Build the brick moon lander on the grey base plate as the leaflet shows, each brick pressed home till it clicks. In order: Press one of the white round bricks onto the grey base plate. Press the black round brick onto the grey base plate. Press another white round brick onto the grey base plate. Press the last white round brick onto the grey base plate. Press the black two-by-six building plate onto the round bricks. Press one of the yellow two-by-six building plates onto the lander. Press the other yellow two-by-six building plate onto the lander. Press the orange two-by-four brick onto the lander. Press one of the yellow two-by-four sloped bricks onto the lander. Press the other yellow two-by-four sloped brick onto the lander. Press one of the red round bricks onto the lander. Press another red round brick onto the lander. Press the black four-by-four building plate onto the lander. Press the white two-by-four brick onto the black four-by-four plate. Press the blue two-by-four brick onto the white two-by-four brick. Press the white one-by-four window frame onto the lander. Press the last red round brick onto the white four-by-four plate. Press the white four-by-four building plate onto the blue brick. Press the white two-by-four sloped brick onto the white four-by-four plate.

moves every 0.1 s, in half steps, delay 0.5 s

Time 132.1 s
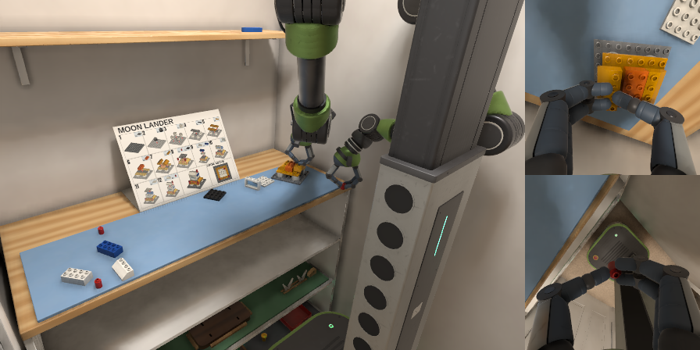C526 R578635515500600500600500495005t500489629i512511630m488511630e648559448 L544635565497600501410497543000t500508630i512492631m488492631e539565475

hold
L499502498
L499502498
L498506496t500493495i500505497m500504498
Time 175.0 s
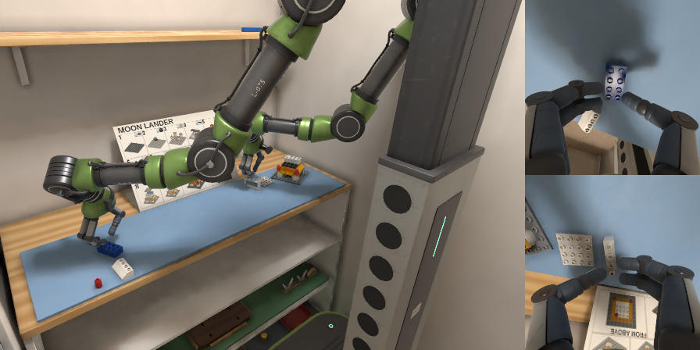C526 R497634538500600500448500415014t500484629i512515630m488515630e573572504 L400639439500600500540500592023t500520629i512480631m488480630e478568424

R502528499 L503528501
R500530500 L502530499
R500526500 L502526499
R503520501 L502518499
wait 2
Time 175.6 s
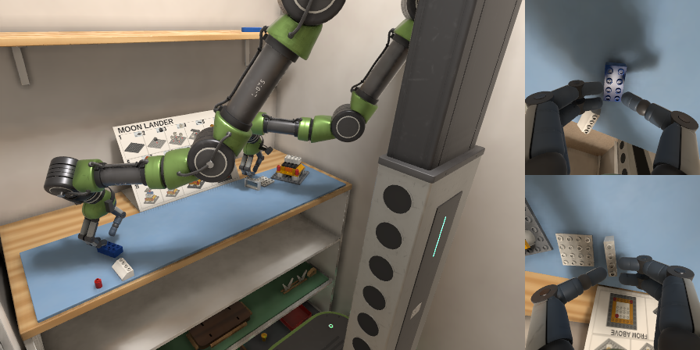C526 R497635538500600500448500415014t500484629i512515630m488515630e572572504 L400640439500600500540500592023t500520629i512480631m488480630e478568424

L504500500
Rt500503500i500496500m500496500 Lt500496500i500504500m500504500
Rt500504500 Lt500495500i500505500m500505500
Ri500495500m500495500 Lt500498500i500505500
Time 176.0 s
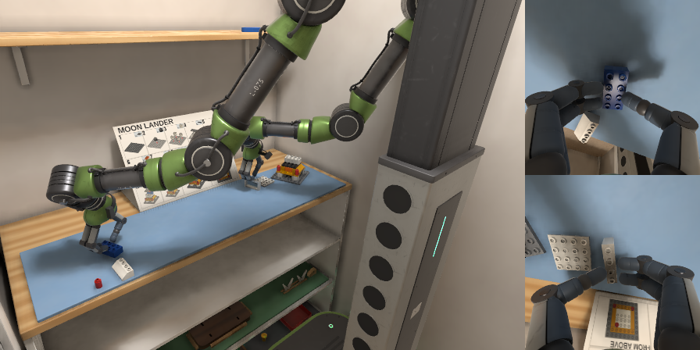C526 R497640538500600500448500415014t500484629i512515630m488515630e572571504 L400645439500600500540500592023t500520629i512480631m488480630e477567424

Rt500504500i500495500m500495500 Lt500502500i500502500m500502500
Rt500504500i500495500m500495500 Lt500498499i500501499m500501499
Rt500504500i500495500m500495500 Lt500495497i500502498m500502498
Rt500504500i500495500m500495500 Lt500493497i500504498m500503498
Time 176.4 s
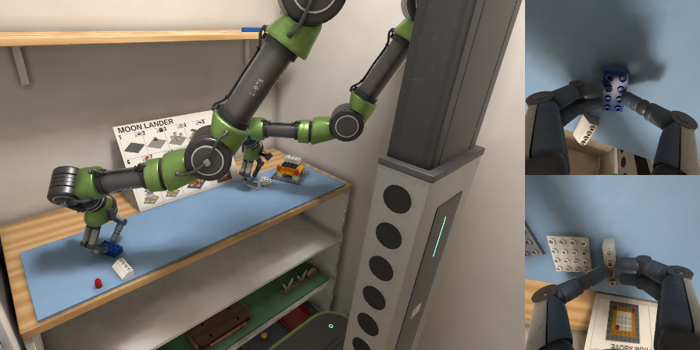C526 R497641538500600500448500415009t500486629i512513630m488513630e572571504 L400646439500600500540500592018t500518630i512483631m488483630e477567424

Rt500501500i500500499m500500499
Rt500503498i500499498m500499498 Lm500504498
R502500499t500505496i500497497m500497497
Rt500506496i500496498m500496498
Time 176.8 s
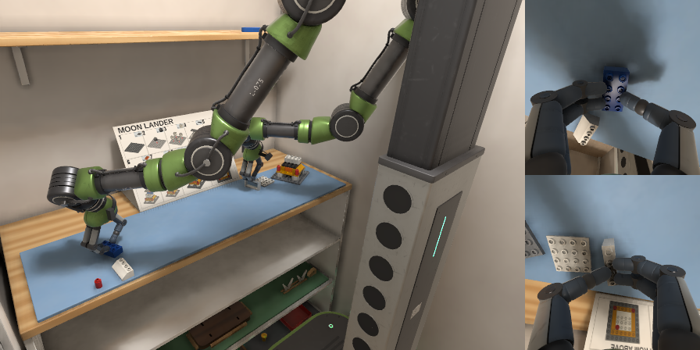C526 R497641538500600500448500415000t500490629i512507630m488507630e572571504 L400646439500600500540500592015t500516629i512484630m488484630e477567424

hold
Ri500495498
Rt500504498i500497499m500497499
hold
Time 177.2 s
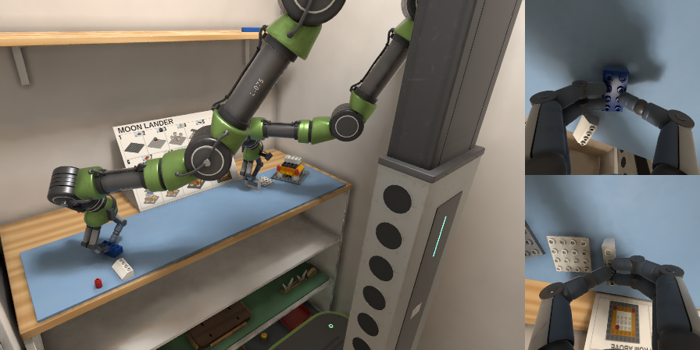C526 R497641538500600500448500415000t500491629i512508630m488507630e572571504 L400646439500600500540500592015t500516629i512484630m488484630e477567424

Rt500504497
hold
R507494501500498500500 L506494504
R517486503500496500500 L512488510
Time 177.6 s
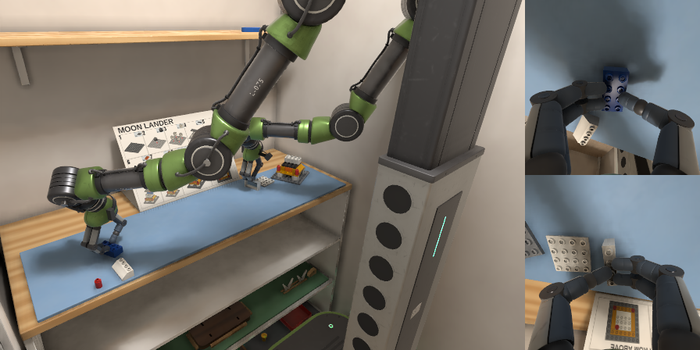C526 R497641538500600500448500415000t500491629i512508630m488507630e572571504 L400646439500600500540500592015t500516629i512484630m488484630e477567424

R542468508500488500500 L531474527500498500500
R580444516500478500500 L558456554500496500500
R622424524500466500500 L589442583
R656410529500458500500 L613432605500496500500
R676410535500456500500t500505497i500496498m500496498 L628430617
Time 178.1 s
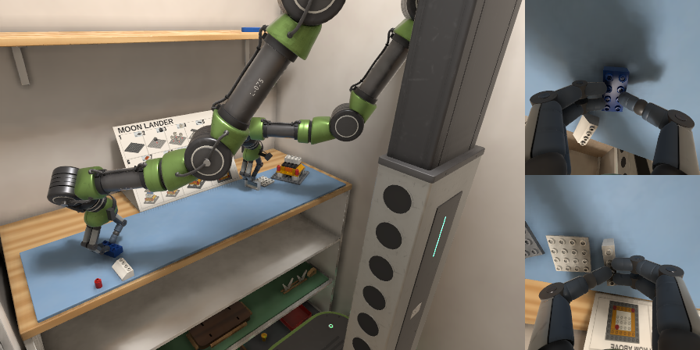C526 R497640538500600500448500415000t500491629i512508631m488507631e572571504 L400646439500600500540500592015t500516629i512484630m488484630e477567424

R686418537500456500500 L632430622502500499500
R688444536500460500500t500506496 L632430622502502499500
R688480536502464499500 L632430624502506499500
R680516533502470499500 L633434623502508499500
